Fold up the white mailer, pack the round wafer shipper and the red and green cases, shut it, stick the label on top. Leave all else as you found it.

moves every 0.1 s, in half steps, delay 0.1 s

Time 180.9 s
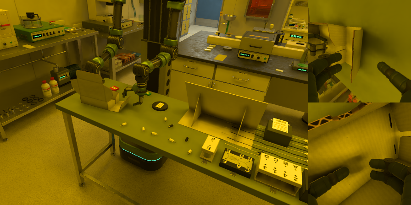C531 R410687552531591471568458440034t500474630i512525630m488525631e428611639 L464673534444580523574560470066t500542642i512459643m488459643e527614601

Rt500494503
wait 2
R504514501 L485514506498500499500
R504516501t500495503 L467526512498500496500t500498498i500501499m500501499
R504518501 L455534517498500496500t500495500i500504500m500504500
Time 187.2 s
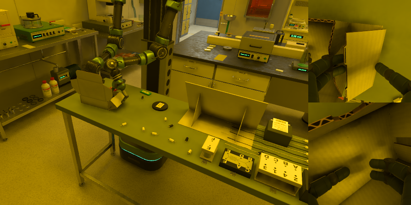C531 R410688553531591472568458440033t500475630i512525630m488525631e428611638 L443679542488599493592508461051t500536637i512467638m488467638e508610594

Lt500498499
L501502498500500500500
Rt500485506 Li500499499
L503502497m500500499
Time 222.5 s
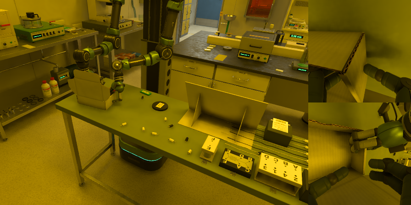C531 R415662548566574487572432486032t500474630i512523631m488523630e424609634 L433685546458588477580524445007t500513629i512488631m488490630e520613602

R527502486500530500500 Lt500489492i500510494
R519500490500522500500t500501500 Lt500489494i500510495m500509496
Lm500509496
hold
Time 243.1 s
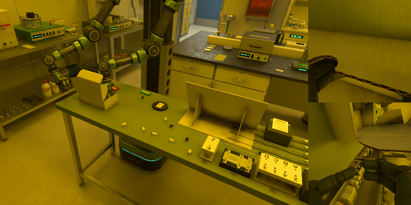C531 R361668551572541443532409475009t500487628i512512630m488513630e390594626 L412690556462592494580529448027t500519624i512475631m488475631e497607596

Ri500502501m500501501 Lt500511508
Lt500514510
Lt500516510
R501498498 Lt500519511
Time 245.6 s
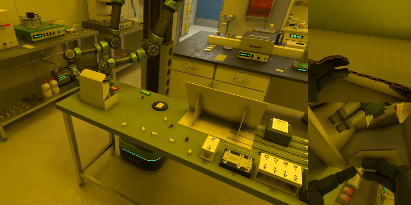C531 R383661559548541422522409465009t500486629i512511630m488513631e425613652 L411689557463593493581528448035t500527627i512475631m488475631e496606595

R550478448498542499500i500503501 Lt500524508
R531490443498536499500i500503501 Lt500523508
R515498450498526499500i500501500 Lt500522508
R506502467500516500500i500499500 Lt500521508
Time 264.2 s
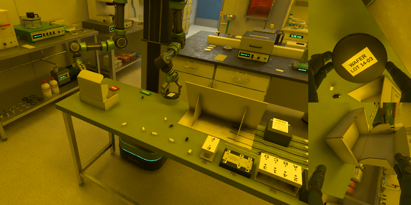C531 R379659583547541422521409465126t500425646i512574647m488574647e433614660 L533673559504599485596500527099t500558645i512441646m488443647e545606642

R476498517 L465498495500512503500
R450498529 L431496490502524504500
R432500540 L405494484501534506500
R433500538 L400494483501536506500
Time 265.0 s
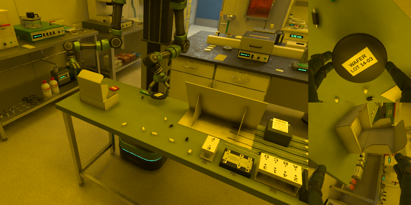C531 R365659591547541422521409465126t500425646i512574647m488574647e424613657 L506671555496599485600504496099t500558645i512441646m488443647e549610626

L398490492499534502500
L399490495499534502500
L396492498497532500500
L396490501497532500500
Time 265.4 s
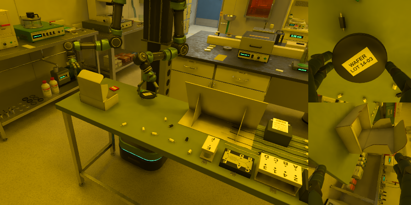C531 R366659591547541422521409465126t500425646i512574647m488574647e424613657 L488670554493599486597503474099t500558645i512441646m488443647e544613616

L397490504498532499500
L398490508500532497500
L397490509501530498500
L397492509501530498500
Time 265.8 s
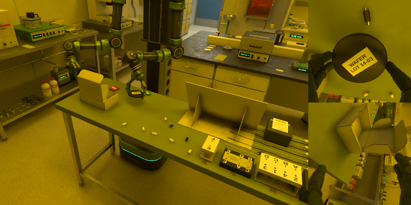C531 R366659591547541422521409465126t500425646i512574647m488574647e424613657 L471669554492599486591502458099t500558645i512441646m488443647e536614610

L397492509500528497500
L397492509500528497500
L397492512500528497500
L397492509503528497500
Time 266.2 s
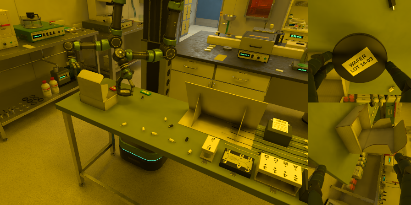C531 R366659591547541422521409465126t500425646i512574647m488574647e424613657 L450667556492599488580500441099t500558645i512441646m488443647e519613603

L397494509503530497500
L398494505503530497500
L398496502503530497500
R503498500 L398496499505530497500
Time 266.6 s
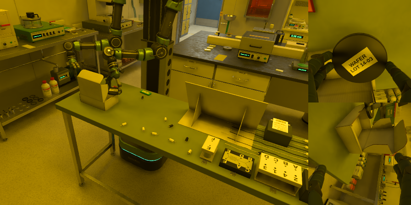C531 R365659591547541422521409465126t500425646i512574647m488574647e424613657 L433667557493599491570499428099t500558645i512441646m488443647e508611600

L397498494505530497500
L404498489507528498500
L435498491504520498500
hold
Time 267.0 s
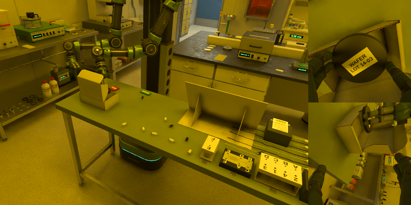C531 R365659591547541422521409465126t500425646i512574647m488574647e424613657 L412667556494600496554500416099t500558645i512441646m488443647e488603596

hold
L504496501
hold
hold
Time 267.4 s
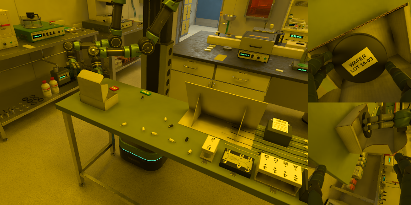C531 R366659591547541422521409465126t500425646i512574647m488574647e425613658 L410667556495600496552500414099t500558645i512441646m488443647e488602595

hold
R500500500
hold
L503498500
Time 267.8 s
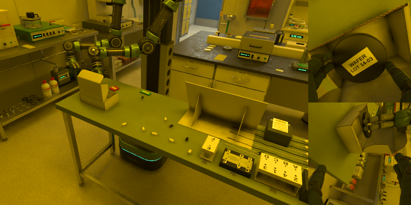C531 R365659591547541422521409465126t500425646i512574647m488574647e424613657 L410667556494600496552500414099t500558645i512441646m488443647e488602595

R503498500
hold
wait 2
L501522493
L500544487
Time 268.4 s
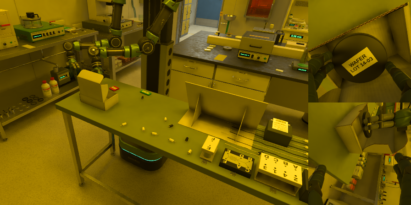C531 R365659591547541422521409465126t500425646i512574647m488574647e424613657 L410668555494600496552500414099t500558645i512441646m488443647e487602595

L500560487
L501562493
L501560498
L503554500
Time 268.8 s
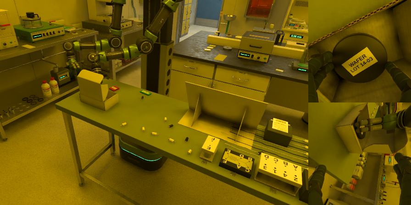C531 R365659591547541422521409465126t500425646i512574647m488574647e424613657 L410677554495600496552500414099t500558645i512441646m488443647e485601594

L504540501
L504524501t500495501i500502501m500505501
L503510503t500498500i500501500m500502500
Lt500501500i500499500m500499500
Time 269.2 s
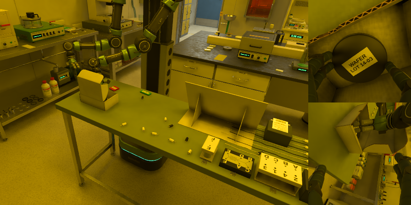C531 R365659591547541422521409465126t500425646i512574647m488574647e424613657 L410685553495600496552500414099t500558646i512441647m488443647e482599593

L502500501t500503500i500498500m500498500
Lt500504500i500496500m500497500
Lt500506500i500494500m500494500
Lt500509500i500492500m500490500
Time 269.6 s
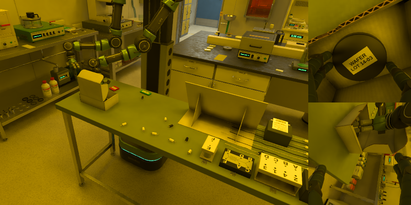C531 R365659591547541422521409465126t500425646i512574647m488574647e424613657 L410685554494600496552500414107t500562645i512437647m488440647e482599593

hold
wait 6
L504498501
hold
hold
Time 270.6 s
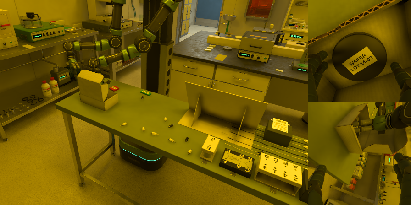C531 R365659591547541422521409465126t500425646i512574647m488574647e424613657 L410685554494600496552500414122t500570645i512431646m488431647e482599593

L503498500
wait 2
R515498497500488510500t500503501i500498501m500498501 L503478500
R529498493499476520500t500510503i500493502m500493502 L503456500
R540500492500468526500t500505502i500496501m500496502 L503432503
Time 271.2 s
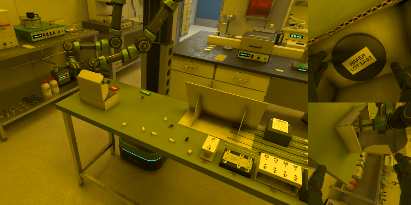C531 R366659590548542423525409466126t500426646i512573647m488573647e425613658 L410683553494600496552500414122t500570645i512431646m488431647e484600593

R543500491500466528500t500515504i500489503m500488503 L505420504
R545502493500466528500t500499498i500501499m500500499 L511416514500502500500
R545502493500466528500t500506501i500496501m500495501 L520420526t500496500i500505500m500504500
R546502494500466528500t500493496i500504497m500505497 L539448534500512500500t500488500i500512500m500512500
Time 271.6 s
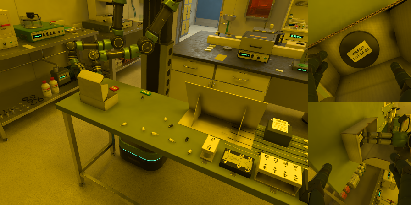C531 R374659589555551434547416473113t500435648i512566649m488566649e430614659 L411669555494600496551500414122t500570645i512431646m488431647e489603596

R547502497500466528500t500499498i500501498m500500498 L556478533500522503500t500488500i500512500
R548502498499466527500i500501498 L568500530500528503500t500488500i500512500m500511500
R550504499499464527500t500502499i500498499m500498499 L571506530500530503500t500489500i500512500m500511500
R550504499499464527500t500502499i500496499m500497499 L571506530499532502500t500488500i500512500m500512500
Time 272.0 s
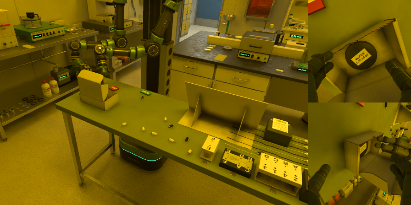C531 R382660588558561447565425486116t500434646i512567647m488566647e435614661 L420665560492600497540501408095t500556646i512445647m488444647e504609600

R548506501500466528500t500504500i500496500m500496500 L573506531499532502500t500488500i500512500m500511500
R549506503500466528500t500502500i500499500m500498500 L571506530500532503500t500489500i500512500m500511500
R549506506499466527500t500512502i500492502m500491502 L573506531500532503500t500499500i500501500m500501500
R551506508499466527500t500503500i500497500m500497500 L573506531500532503500t500491499i500507500m500508500
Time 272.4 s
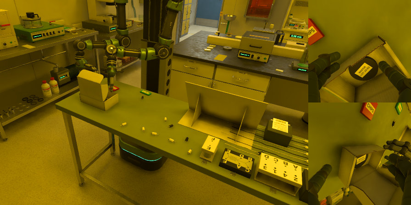C531 R390662589557572460579438501109t500437646i512564647m488563647e441614666 L433666566491600499521501402068t500543646i512459647m488457647e521613605

R551508508499466527500t500507501i500494501m500494501 L573506531500530503500t500497500i500503500m500503500
R551508510499466527500t500516500i500487501m500487501 L573506531500530503500t500495500i500505500m500505500
R550510512499466527500t500501499i500498499m500498499 L573506531500530503500t500494499i500505499m500505499
R548510513499466527500t500498499i500502499m500501499 L573506531500532503500t500482496i500513498m500514498
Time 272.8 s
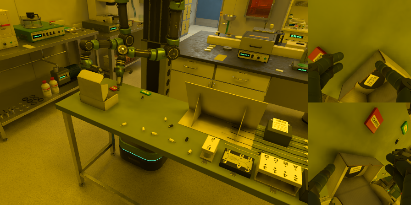C531 R399664590551581471586452520087t500450647i512554648m488553648e446612673 L446667571489599501502501400060t500539645i512462647m488461647e538614609

R550510515497464526500t500494499i500502499m500503499 L572506532500532503500t500501500i500500501m500502500
R549510516497464526500i500500499 L572506532500532503500t500505501i500497501
R550510518497466526500t500501500i500497500m500497500 L572508532500530503500
R549512519497466526500t500502500i500499500m500498500 L572508532500530503500m500497500
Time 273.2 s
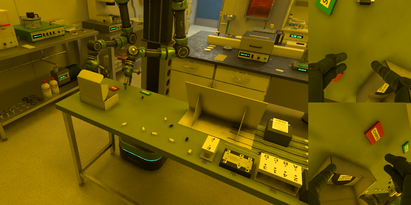C531 R406666593544588480586465537093t500445646i512555647m488555647e449611680 L457668576488599503484501401050t500534645i512466647m488466646e550612611

R548512521497466526500t500512500i500492501m500491500 L572508532500530503500
R548512521497466526500t500501500i500499500m500499500 L570508534500532503500
R546512522497464526500t500511500i500490500m500491500 L570508534500532503500
R546514522496464527500t500498499i500499499m500500499 L570508534500532503500
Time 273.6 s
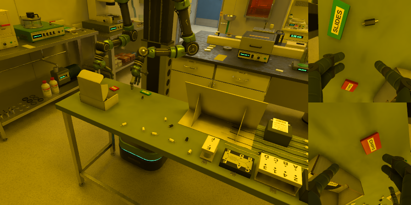C531 R415668596532594487581480555081t500452646i512550647m488549647e449608690 L470670582487599505465501406057t500538645i512463647m488463646e566607616

R545516524494464526500t500506500i500497500m500495500 L570508534502530501500
R545516524494466526500t500498500m500501500 L570508534500530503500
R542514524495468525500t500499500i500499500 L566508533500530503500
R527508517497476516500m500501500 L545504524
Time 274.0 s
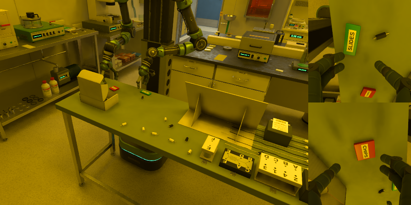C531 R423671600518598490569494572076t500454646i512548647m488546647e445604702 L482671588487599508448500415057t500538645i512463647m488463646e580599620

R514504509 L521502512500510500500
hold
hold
hold
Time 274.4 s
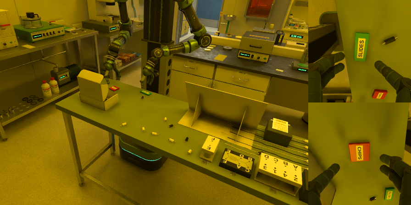C531 R426672602512599491561500579078t500452646i512547647m488547647e440602706 L488672591487599509440500420057t500538645i512463647m488463646e586595623

hold
hold
hold
L497502500
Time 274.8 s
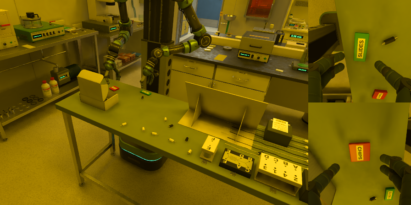C531 R426672602513599491561500579078t500452646i512547647m488547647e440602706 L488672591487599509440500420057t500538645i512463647m488463646e586595623

hold
hold
L500500500
hold
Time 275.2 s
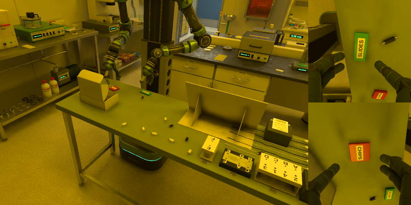C531 R426672602513599491561500579078t500452646i512547647m488547647e440602706 L488672591487599509440500420057t500538645i512463647m488463646e585595623

hold
R503528497500504500500 L500528500
R505556494500508500500 L498554499
R505572494 L498570499500498500500
R504568495 L498566499
